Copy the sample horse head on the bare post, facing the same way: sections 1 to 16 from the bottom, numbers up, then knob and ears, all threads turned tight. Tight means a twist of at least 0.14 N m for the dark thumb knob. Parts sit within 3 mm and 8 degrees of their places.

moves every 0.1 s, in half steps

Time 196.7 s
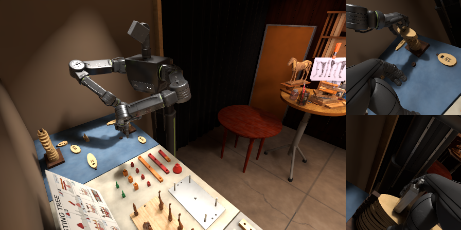C531 R408663538487597520577497564052t513507605i520571605m505571606r492534554l482533549e344584544 L431650456500600500551500414056t513495604i520427605m505427605r492466555l482467550e508589458

Rr500500502
Rl500500501
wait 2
R511476491498500501500
R523450477496500502500
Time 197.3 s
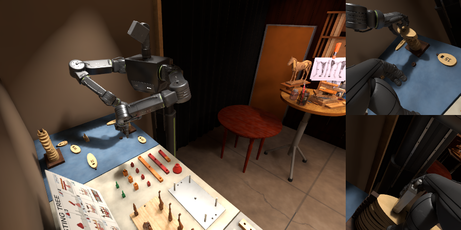C531 R409662537487597519577498564052t513507605i520571605m506571606r492534555l482533550e344583544 L431650456500600500551500414056t513495604i520427605m505427605r492466555l482467550e508589458

R532422464491500499500e515456489
R537402460487500495500e511444500
R534372462479500487500e501434523
R530348468475500482500e492434543
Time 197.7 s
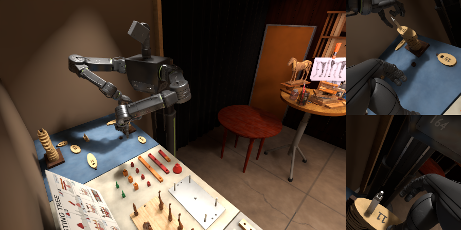C531 R415645530490599511577500564052t513507605i520571605m506571606r492534555l482533550e346575543 L431650456500600500551500414056t513495604i520427605m505427605r492466555l482467550e508589458

R525350476476500480500e485440552
R517374484479500481500e489456546
R511420491
R505458496
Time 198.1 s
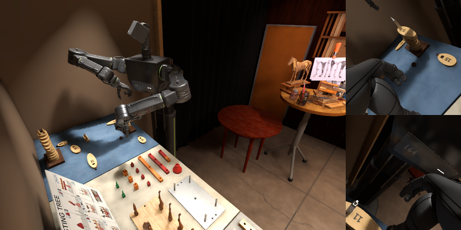C531 R418626527499600500577500564052t513507605i520571605m506571606r492534555l482533550e344566551 L431650456500600500551500414056t513495604i520427605m505427605r492466555l482467550e508589458

hold
hold
hold
hold
B500503495
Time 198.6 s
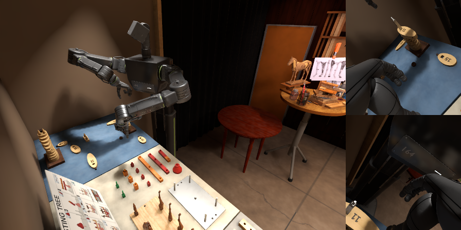C531 R418625527500600500577500564052t513507605i520571605m506571606r492534555l482533550e344566552 L431650456500600500551500414056t513495604i520427605m505427605r492466555l482467550e508589458

R501500502 B500513482
B501526464
B502536448
B502541440
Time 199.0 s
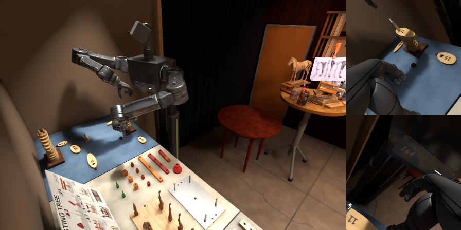C531 R420625527500600500583500556052t513507605i520571605m506571606r492534555l482533550e350566557 L427650455501600500543500410056t513495604i520427605m505427605r492466555l482467550e505589450

B502540442
B501534451
B500522467
B500511484
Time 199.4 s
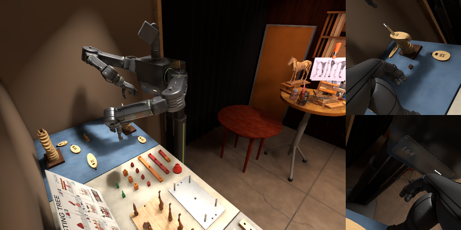C531 R427625524500600500590500544052t513507605i520571605m506571606r492534555l482533550e360566566 L424651452500600500530500404056t513495604i520427605m505427605r492466555l482467550e498589437

B498510485
B496520470
B493532452
B493540442
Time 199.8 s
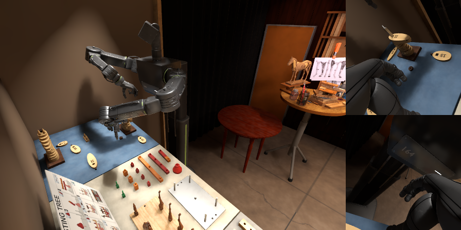C531 R429625526501600500593499537052t513507605i520571605m506571606r492534555l482533550e367566571 L420650455501600500521499402056t513495604i520427605m505427605r492466555l482467550e495589432

B492541441
B493535448
B495524464
B498512482
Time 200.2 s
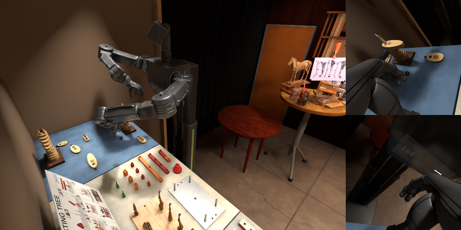C531 R439625523500600500597500523052t513507605i520571605m506571606r492534555l482533550e382566580 L419650454500600500507500400056t513495604i520427605m505427605r492466555l482467550e488589423

B497509485
B492516473
B487528455
B483537443
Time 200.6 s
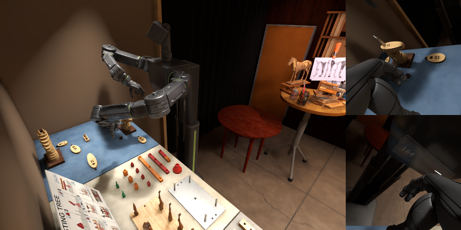C531 R440625526501600500599499515052t513507605i520571605m506571606r492534555l482533550e391566585 L416650459501600500499500400056t513495604i520427605m505427605r492466555l482467550e484589420

B483539439
B484535445
B488526458
B493514477
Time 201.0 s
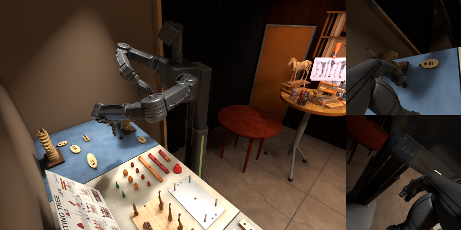C531 R453625525500600500600500500052t513507605i520571605m506571606r492534555l482533550e411566592 L418650462500600500484500401056t513495604i520427605m505427605r492466555l482467550e477589416

hold
hold
hold
hold
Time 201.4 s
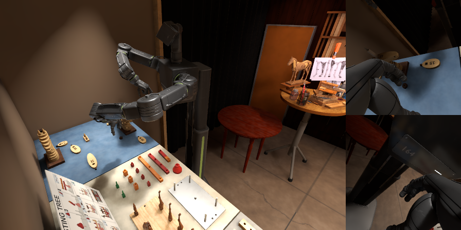C531 R452625526500600500600500498052t513507605i520571605m506571606r492534555l482533550e412566593 L416650464501600500483500402056t513495604i520427605m505427605r492466555l482467550e477589415

hold
hold
hold
hold
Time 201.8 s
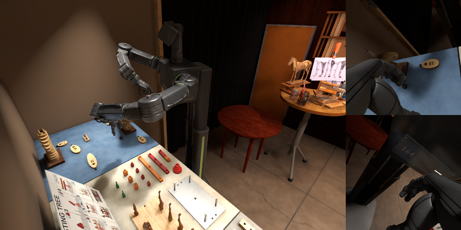C531 R453625526500600500600500499052t513507605i520571605m506571606r492534555l482533550e412566593 L417650463500600500483500401056t513495604i520427605m505427605r492466555l482467550e477589415

hold
hold
hold
L492498497500480500500t500501500i500499500m500499500
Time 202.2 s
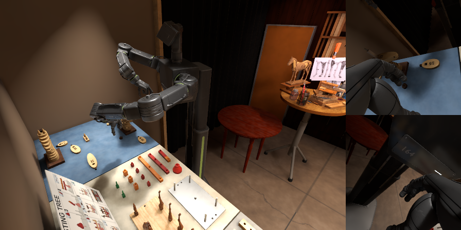C531 R453625526500600500600500498052t513507605i520571605m506571606r492534555l482533550e412566593 L417650464500600500483500401056t513495604i520427605m505427605r492466555l482467550e477589415

L479498492500460500500
L461500484499432498500
L452500479499414498500e518486490
L444498476501400497500e519480489
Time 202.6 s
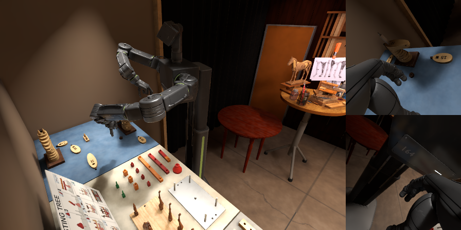C531 R453625526500600500600500498052t513507605i520571605m506571606r492534555l482533550e412566593 L412651461502600500513499401057t513496604i520426605m505426605r492466555l482467550e479589414

L441496475502396499500e515468494
L441496475502394499500
L441498475502394499500
L445498478503398501500
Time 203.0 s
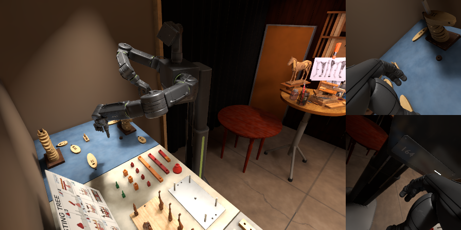C531 R453625526500600500600500498052t513507605i520571605m506571606r492534555l482533550e412566593 L402651457504600502566499425057t513496604i520426605m505426605r492466555l482467550e481583414

L447496479501406502500e482454519
L453494483501416502500e478466520
L458496483501424502500e480488515
L459502485501428502500e478506514
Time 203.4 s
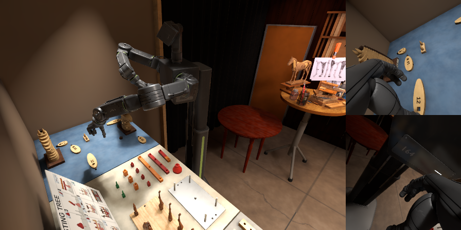C531 R453625526500600500600500498052t513507605i520571605m506571606r492534555l482533550e412566593 L394650454503600504594499465057t513496604i520426605m505426605r492466555l482467550e478577416

L459512485501426502500e472516516
L456538484501420502500e460530524
L453566481502416504500e447546534
L451604482502414504500e435572546
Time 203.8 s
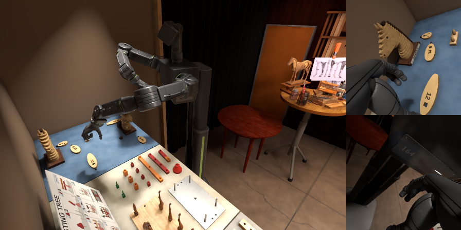C531 R453625526500600500600500499052t513507605i520571605m506571606r492534555l482533550e412566593 L387656451501600506600499507057t513496604i520426605m505426605r492466555l482467550e472581419

Re500500500 L453634481500416504500e428594560
L459654485499424503500e430610570
L468660487499438503500e440618574
L480640493499458503500e457604567
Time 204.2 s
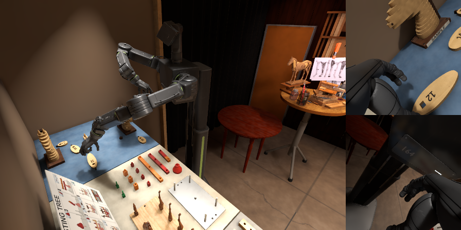C531 R452625526500600500600500498052t513507605i520571605m506571606r492534555l482533550e412565593 L380678448498600507588499548057t513496604i520426605m505426605r492466555l482467550e462596429

L490612498499476503500
L497570499499488503500
hold
hold
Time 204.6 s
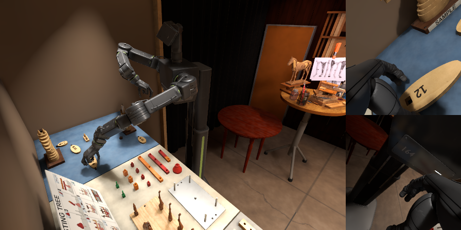C531 R453625526500600500600500499052t513507605i520571605m506571606r492534555l482533550e412565593 L378693447496600506582499557057t513496604i520426605m505426605r492466555l482467550e458607435

L503502501
hold
hold
L503516501497500503500t500494500i500505500m500506500
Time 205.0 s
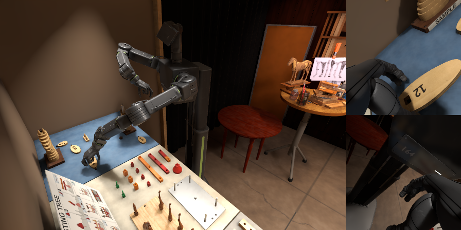C531 R453625526500600500600500498052t513507605i520571605m506571606r492534555l482533550e412565593 L378694447496600506582500558057t513496604i520426605m505426605r492466555l482467550e458607436

L502530499t500489500i500511500m500511500
L502530499497500503500t500488500i500511500m500512500
L502518499t500489500i500512500m500512500
Lt500501500i500501500m500502500
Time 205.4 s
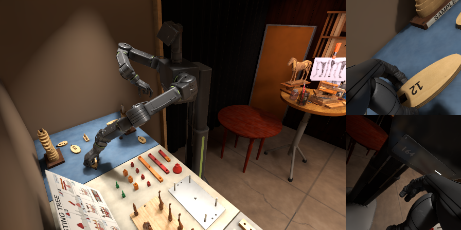C531 R453625526500600500600500498052t513507605i520571605m506571606r492534555l482533550e412565593 L378697447494600505582502558039t512488605i520436606m505438606r492466555l482467550e458611437

Lt501491499i499503499m500501499r500500499l500500499
Lt502482496i499507498m500504497r500500497l500500498
Lt502476495i499511498m500508497l501500498
Lt502478495l501500498
Lt502477495i499514498m500511498r500500498l501499498
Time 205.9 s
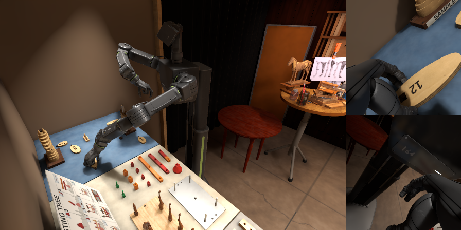C531 R453625526500600500600500498052t513507605i520571605m506571606r492534555l482533550e412565593 L378698447494600505582502558037t512486604i520435605m505437604r492466552l482467548e458611437

L503488501t502479495i499513498m500510498r500500498l500500498
L503466501t502480496i499512498m499509498r500500498l500500498
L503434501500500500500t502481496r500500498l500500498
L502402499501500497500i498511498m499508498r500500498e505434472
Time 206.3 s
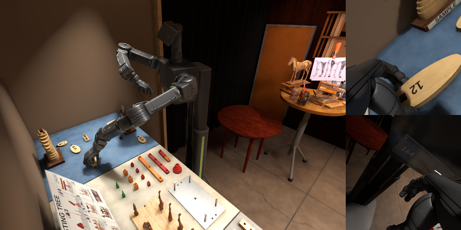C531 R452625526500600500600500498052t513507605i520571605m506571606r492534555l482533550e412565593 L378694447494600505582502558037t512486604i521436605m505438605r492466550l482467545e459608435

L503392501t502482496r500499498l500499498e504426474
L504402500i499510498m500507498
L503428501
L503458501
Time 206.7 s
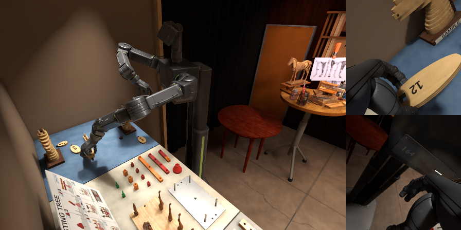C531 R453625526500600500600500498052t513507605i520571605m506571606r492534555l482533550e412565593 L378678447495600505582501558037t513486604i520436605m505438605r492465548l482466544e460597431

Lt502483497r499499499l500499499
hold
hold
hold
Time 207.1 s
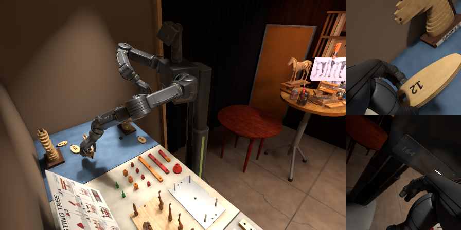C531 R452625526500600500600500498052t513507605i520571605m506571606r492534555l482533550e412565593 L378676447496600505582500558037t513486604i520436605m505438605r491465547l482465543e460596430

B500500496
B499500484
B499499467
B498499450
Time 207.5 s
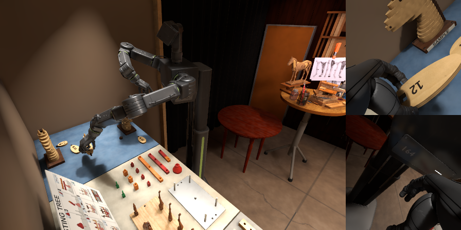C531 R452625530500600500600500492052t513507605i520571605m506571606r492534555l482533550e415565598 L373676456496600506585500552037t513487604i520436605m505438605r491465547l482465543e456596433

B498498438
B497498432
B497498431
B497499435
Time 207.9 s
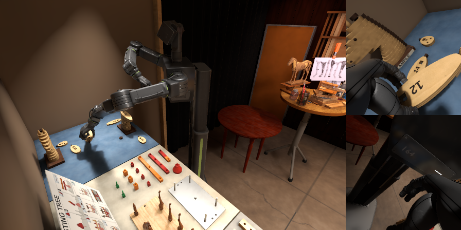C531 R453625544500600500596500473052t513507605i520571605m506571606r492534555l482533550e429565617 L361676487497600506594500535037t513487604i520436605m505438605r491465547l482465543e439596447

B498499445
B499499460
B499499477
hold
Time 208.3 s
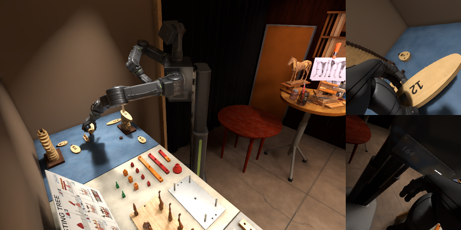C531 R455625551500600500593500464052t513507605i520571605m506571606r492534555l482533550e440565627 L358676503498600506597500525037t513487604i520436605m505438605r491465547l482465543e429596459

hold
hold
L511464504500510500500 B500500500
L518424512500524500500
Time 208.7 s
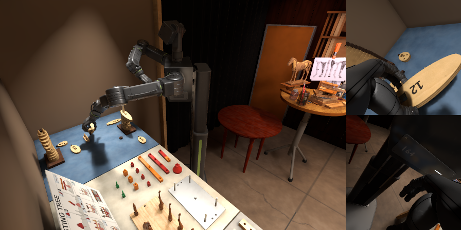C531 R455625551500600500593500464052t513507605i520571605m506571606r492534555l482533550e441565628 L358674503498600506597500523037t513487604i520436605m505438605r491465547l482465543e429596458

L531378521500542500500e518422455
L543350529501558497500e527408447
L558338538501576497500e536404443
L570344546501592497500e540416446
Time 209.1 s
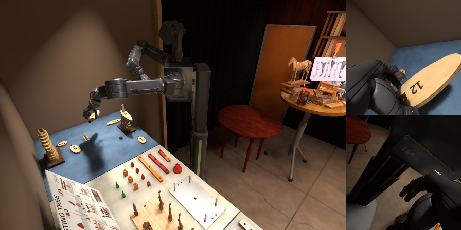C531 R455625551500600500593500464052t513507605i520571605m506571606r492534555l482533550e441565628 L365651508501600507600500491037t513487604i520436605m505438605r491465547l482465543e433582450

L578380554500606500500e535444454
L581422557500612500500
L582460558502614499500
L582482558502614499500
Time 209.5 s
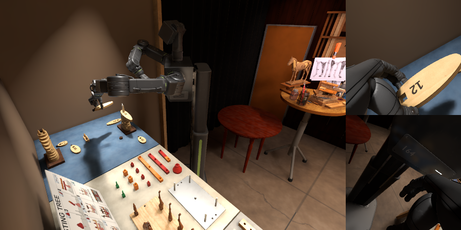C531 R455625551500600500593500464052t513507605i520571605m506571606r492534555l482533550e441565628 L378639517504600504576499435037t513487604i520436605m505438605r491465547l482465543e438576443

L583492560504616498500t500482497m500506499r500499500
L583496560504616498500
L585496561504618498500e473554533
L585496561504618498500e469544548
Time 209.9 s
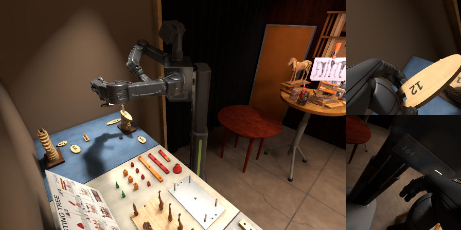C531 R455625551500600500593500464052t513507605i520571605m506571606r492534555l482533550e441565628 L390638526506600501522499403037t511486605i520436605m505438605r491464547l482465543e436584444

L588496562502618499500
L588498562501618497500t503483497m500507498
L588498562501618497500e463526586
L584498559501616497500e465502596
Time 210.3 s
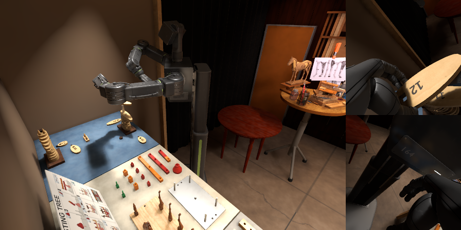C531 R455625551500600500593500464052t513507605i520571605m506571606r492534555l482533550e441565628 L404638536505600497458499409037t512486605i520436605m505438605r491464547l482465543e431589454

L575498553501602497500e471476595
L561498541501582497500e478464586
L540498526499552498500e488474558
Le495484533
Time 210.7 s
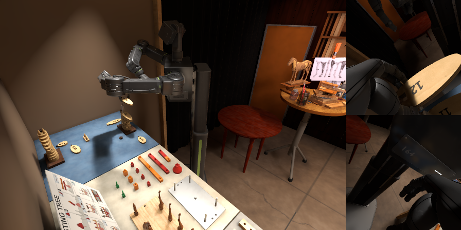C531 R455625551500600500593500464052t513507605i520571605m506571606r492534555l482533550e441565628 L413638543504600495424500435037t512486605i520436605m505438605r491464547l482465543e427585467

hold
L504500498
hold
hold
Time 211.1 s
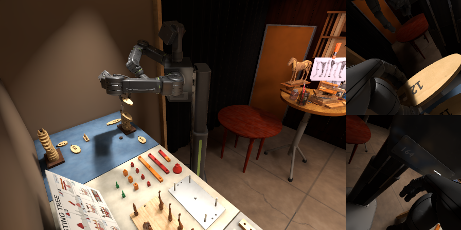C531 R455625551500600500593500464052t513507605i520571605m506571606r492534555l482533550e441566628 L413638543505600494423500437037t512486605i520436605m505438605r491464547l482465543e427584469

L485506480500502496500t503475494i498513498m500510497e500498500
L469514463499502494500t503472492i498515497m500512496
L469524463499502494500t503471491i498516496m500513496e500504500
L481532476m499513496
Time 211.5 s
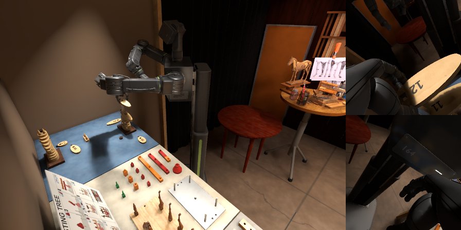C531 R455625551500600500593500464052t513507605i520571605m506571606r492534555l482533550e441565628 L409641538508600494422502437036t513486604i520436605m506438605r491464547l482465543e427584469

L496534491t503472492
L501534497
L504534500
L504530498
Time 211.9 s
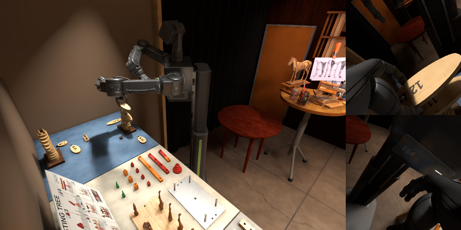C531 R455625551500600500593500464052t513507605i520571605m506571606r492534555l482533550e441565628 L408647538508600494422502438036t513486604i519436605m505439605r491464547l482465543e426587469

L504522498
hold
hold
hold
hold
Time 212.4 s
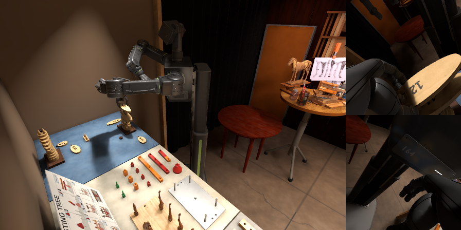C531 R455625551500600500593500464052t513507605i520571605m506571606r492534555l482533550e441565628 L409649538508600494422502438036t513486604i519436605m505439605r491464547l482465543e426589469

L502522499
L502546499
L502562499e497534514
L503560501t502478495i499512498m500509498e499528513
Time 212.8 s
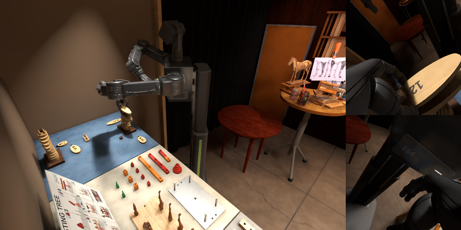C531 R455625551500600500593500464052t513507605i520571605m506571606r492534555l482533550e441565628 L408654538508600494422502437036t513486604i519436605m505439605r491464547l482465543e426592470

L502542499t500492499i500504499m500503499e498520512
Lt500501500i500499500m500499500
Lt500501500i500499500m500499500
Lt500501500i500498500m500498500
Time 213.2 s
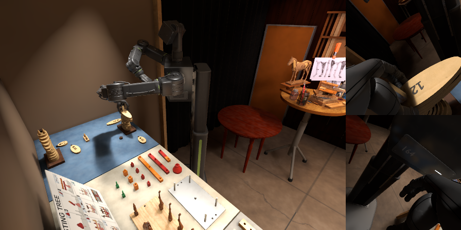C531 R455625551500600500593500464052t513507605i520571605m506571606r492534555l482533550e441565628 L408660538508600494422502438040t513488605i520434605m505437605r491464547l482465543e426594471

Lt500502500i500498500m500498500
Lt500505500i500495500m500494500r500501501l500501501
Lt500507500i500493500m500492500r500500503
Lt500504500i500496500r500502505l500502504
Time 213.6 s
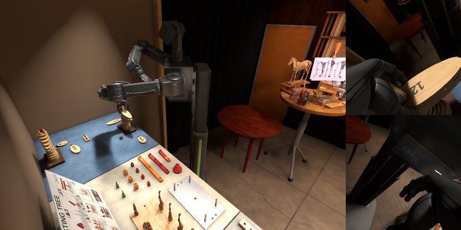C531 R455625551500600500593500464052t513507605i520571605m506571606r492534555l482533550e441565628 L408660538508600494422502438049t512492605i520430605m505431605r491464548l482466543e426594471

Lr500501503l500501503
Lr500502503l501501505
Lr500501503
Lt500499500l501500503
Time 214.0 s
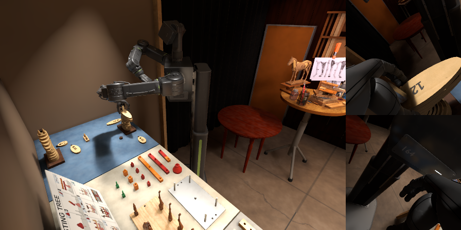C531 R455625551500600500593500464052t513507605i520571605m506571606r492534555l482533550e441565628 L408660538508600494422502438054t512494605i520428605m505428605r492466553l482467548e426594471

hold
Lr500500502l500500501
Lr500500501
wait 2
L494476511
L484454524499500503500
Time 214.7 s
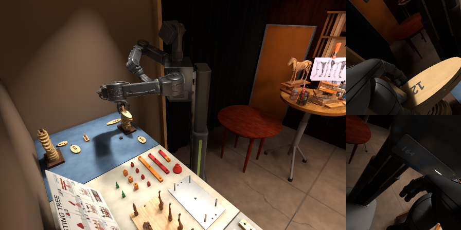C531 R455625551500600500593500464052t513507605i520571605m506571606r492534555l482533550e441565628 L408659538508600494422502438053t512493605i520428605m505428605r492467555l482467550e426594472

L478428534
L478414534497500503500e497456538
L484394522e501434528
R500498500t500497500i500503500m500503500 L493384503499494503500e508406508
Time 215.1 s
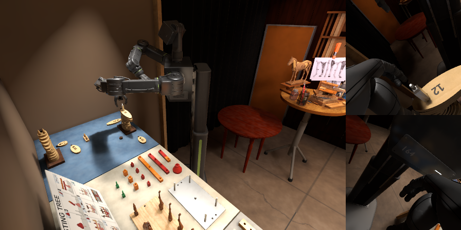C531 R455625551500600500593500464052t513507605i520571605m506571606r492534555l482533550e441565628 L404647543506600493422500437053t512493605i520428605m505428605r492467555l482467550e425587477

R489490500498504501500t500492500i500508500m500508500 L504404468501478502500e515414459
R468480503498512501500 L510438428501458502500e528432403
R430482510495524504500 L516472380501430502500e549454342
R392488518493536505500 L520488343503410501500e577480299
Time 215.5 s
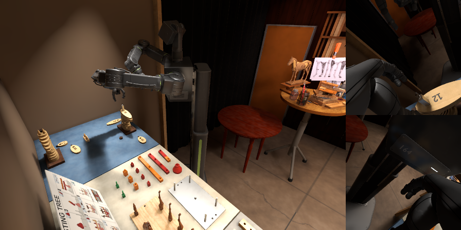C531 R450623552500600499591500459066t513500605i520579605m506579606r492534555l482533550e442565630 L405634535506600494435499424053t512493605i520428605m505428605r492467555l482467550e429575465

R361498527492546506500 L525496321503394503500
R346506532491550508500e509528527 L528498313503388503500
R343524535491552510500e503530518 L530498313502386504500
R346546536491552510500e494536507 L530498317502388504500e678526338
